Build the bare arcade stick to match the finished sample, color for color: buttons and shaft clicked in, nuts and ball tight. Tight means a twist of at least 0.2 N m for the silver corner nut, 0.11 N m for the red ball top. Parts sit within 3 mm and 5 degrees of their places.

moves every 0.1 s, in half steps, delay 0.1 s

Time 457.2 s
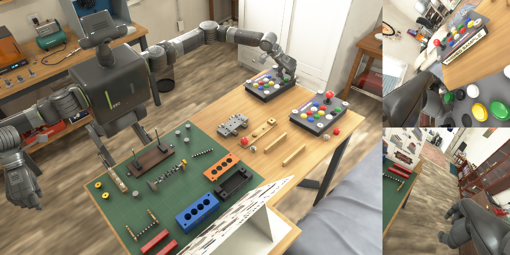C545 R360685364500600500537500407019t514523624i515571626m506543574r490541566l478539560e286668419 L600717542513598517420500560013t515472624i515433626m506455564r490458557l478459552e506666584

Lt500502500i500498500
Lt500503500i500498500
Lt500503500i500497500
Lm500501504r500502503l501502502
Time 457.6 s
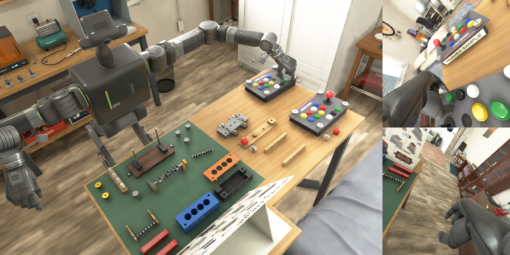C545 R360685364500600500537500407019t514523624i515571626m506543574r490541566l478539560e286668419 L600717542513598517420500560017t515475624i515431626m506455564r490458557l478459552e506666584

Lm500500506r500503504l501502503
Lt500501500m500500506r500501507l501502504
L499496497502500501500m500500502r500500505l500501505
L501488498502500504500m500500502
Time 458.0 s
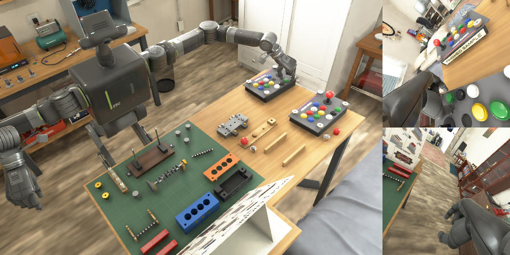C545 R360685364500600500537500407019t514523624i515571626m506543574r490541566l478539560e286668419 L600717542513598517420500560019t515477624i515429626m506456570r490460563l479461556e506666584

L501480498506498506500m500500502r500500502l500500503
L497474501510496514500
L491474503516494520500m500500502
L486480507516494523500m500500502
